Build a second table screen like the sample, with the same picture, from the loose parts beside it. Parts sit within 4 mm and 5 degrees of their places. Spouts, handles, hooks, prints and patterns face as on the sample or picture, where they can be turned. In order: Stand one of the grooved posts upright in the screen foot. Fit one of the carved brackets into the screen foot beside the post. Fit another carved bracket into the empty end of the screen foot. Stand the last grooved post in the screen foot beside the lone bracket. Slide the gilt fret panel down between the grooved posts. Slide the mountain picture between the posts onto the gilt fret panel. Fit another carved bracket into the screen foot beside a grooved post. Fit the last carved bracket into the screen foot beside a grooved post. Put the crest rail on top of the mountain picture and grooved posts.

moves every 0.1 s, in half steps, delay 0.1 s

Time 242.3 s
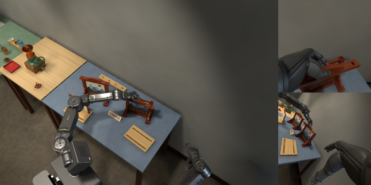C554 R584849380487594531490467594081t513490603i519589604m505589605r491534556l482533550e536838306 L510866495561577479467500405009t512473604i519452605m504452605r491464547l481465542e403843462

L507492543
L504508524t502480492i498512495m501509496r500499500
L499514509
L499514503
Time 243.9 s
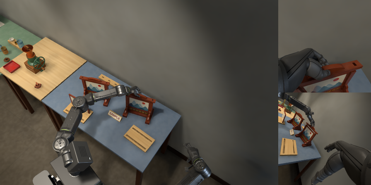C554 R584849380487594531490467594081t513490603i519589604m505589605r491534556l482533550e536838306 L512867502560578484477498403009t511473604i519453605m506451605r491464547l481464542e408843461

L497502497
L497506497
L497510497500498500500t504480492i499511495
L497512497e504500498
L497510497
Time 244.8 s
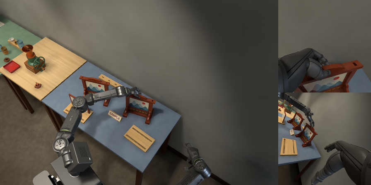C554 R584849380487594531490467594081t513490603i519589604m505589605r491534556l482533550e536838306 L511869502560578484478498403009t512473604i520453605m507451605r491464547l481464542e408843461

L497494499
L497490499
L497488499
hold
hold
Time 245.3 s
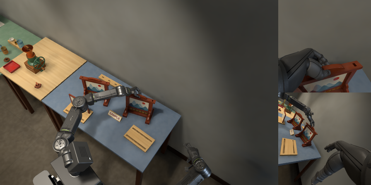C554 R584849380487594531490467594081t513490603i519589604m505589605r491534556l482533550e536838306 L511868502560578484478498403009t512473604i520453605m507451605r491464547l481464542e408843461

L497496499499500498500
L497496499
hold
Lt504480493m498510495
hold
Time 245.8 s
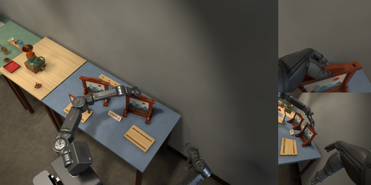C554 R584849380487594531490467594081t513490603i519589604m505589605r491534556l482533550e536838306 L512867502561578484478497403009t512474604i520453605m505452605r491464547l481464542e408843461

hold
L497500497
L497502497499500498500
L497504497498500496500
L496504500498500494500
L496506500499500494500
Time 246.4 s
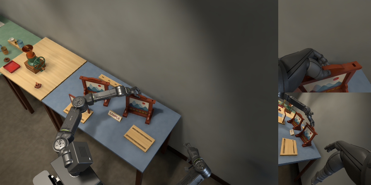C554 R584849380487594531490467594081t513490603i519589604m505589605r491534556l482533550e536838306 L511868502562577483478497403009t512474604i520453605m505452605r491464547l481464542e407843461

L496506500499500494500
L496506500
L496504500498500496500
L497500499
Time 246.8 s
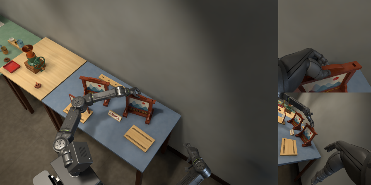C554 R584849380487594531490467594081t513490603i519589604m505589605r491534556l482533550e536838306 L511869502564575483477497403009t512474604i520453605m505452605r491464547l481464542e406845461

hold
hold
L499502498t506469486i496516493m499515492r500500501l500501501
L499506498t508460477i495521489m498520488
L499512498t508460476
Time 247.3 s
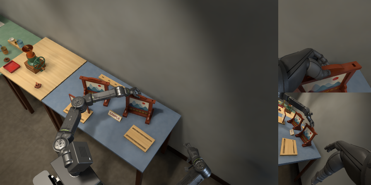C554 R584849380487594531490467594081t513490603i519589604m505589605r491534556l482533550e536838306 L511870502564575483477497403008t512473604i520453605m504452605r491464547l481465543e406845461

L501514497t508459475i495522488m499521487r500500499l501500500
L501514497r500500499
L502516499498500501500
L502516499
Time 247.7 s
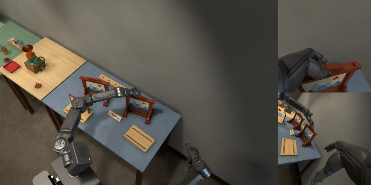C554 R584848380487594532490467594081t513490603i519589604m505589605r491534556l482533550e536838306 L511871502565574483477497403007t513473604i520453605m506452605r491464547l482465543e406846461

hold
hold
L500512500
L500508500
L500504500
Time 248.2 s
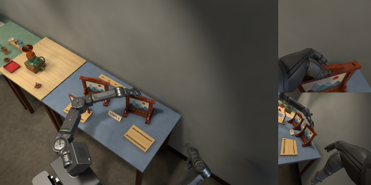C554 R584849380487594531490467594081t513490603i519589604m505589605r491534556l482533550e536838307 L511871502565574482477497403007t513473604i520453605m506452605r491464547l482465543e406846461

L497502499
hold
hold
hold
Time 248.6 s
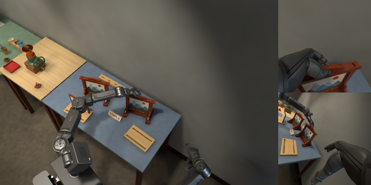C554 R584849380487594531490467594081t513490603i519589604m505589605r491534556l482533550e536838307 L511870502564575482477497403007t513473604i520453605m506452605r491464547l482465543e406846461

L499502498t505468484i496517491m498516491
Lt502488497i499506498m499506498
L499500498t500501500i499499500m500499500
L499498498t500501500i498498500
Lt500501500i499498500m500498500
L499496498t500501500i500498500m500498500
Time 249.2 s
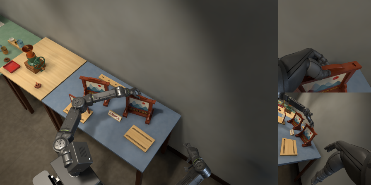C554 R584849380487594531490467594081t513490603i519589604m505589605r491534556l482533550e536838306 L511870502564575482477496403012t513475605i520451605m506450605r491464547l482465543e406846461

L497494499t500504499i500494500m500494500r500501501l500500501
L495488498t500509499i500489500m500489500r500500503l500501503
L490478498t500513500i500484500m500485500r500501503
L485466495t500516500i500482500m500483500r500503504l501501505
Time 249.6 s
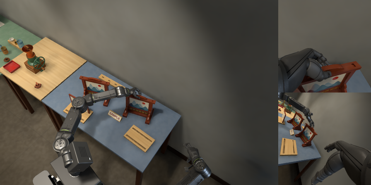C554 R584849380487594531490467594081t513490603i519589604m505589605r491534556l482533550e536838306 L511869502564575482477496403026t512481604i520443605m506442605r491464549l482466545e406845461

L475454487t500517500i500482500m499482500r500502504
L463448474t500514500i500485500m499485500r500501504l500501503e462474503
L450446458
L437450444m500496500r500500502l500500501
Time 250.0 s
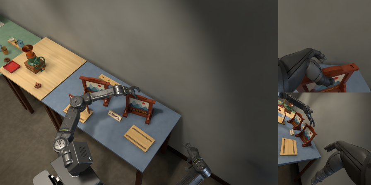C554 R584849380486594531490467594081t513490603i519589604m505589605r491534556l482533550e536838306 L507862500564575482477497403065t512500604i520422606m505422605r492467554l482467549e400841462

L431452434
L429454430
L432460433
L442466440
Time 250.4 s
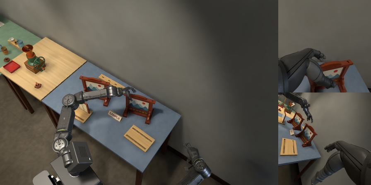C554 R584849380486594531490467594081t513490603i519589604m505589605r491534556l482533550e536838306 L496854490564574483478497403070t512502604i520420605m505420605r492467555l482467550e387839462

L454474454
L469482468
L481490482
hold
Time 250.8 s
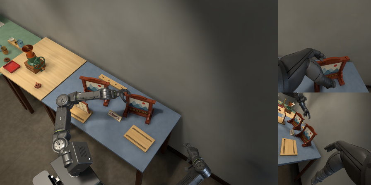C554 R584849380486594531490467594081t513490603i519589604m505589605r491534556l482533550e536838306 L489850482564575483478497403070t512502604i520420605m505420605r492467555l482467550e382839462

hold
L497498497
hold
hold
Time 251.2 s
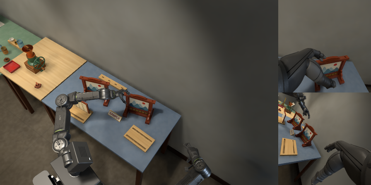C554 R584849380487594531490467594081t513490603i519589604m505589605r491534556l482533550e536838306 L488850482564575482477496403070t512502604i520420605m505420605r492467555l482467550e381839462

hold
hold
hold
hold
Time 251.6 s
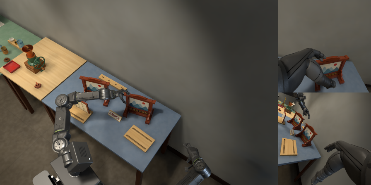C554 R584849380487594531490467594081t513490603i519589604m505589605r491534556l482533550e536838306 L488850482564575482477496403070t512502604i520420605m505420605r492467555l482467550e381839462

hold
hold
hold
hold
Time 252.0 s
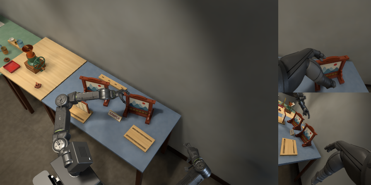C554 R584849380487594531490467594081t513490603i519589604m505589605r491534556l482533550e536838306 L488850482564575482477496403070t512502604i520420605m505420605r492467555l482467550e381839462

done
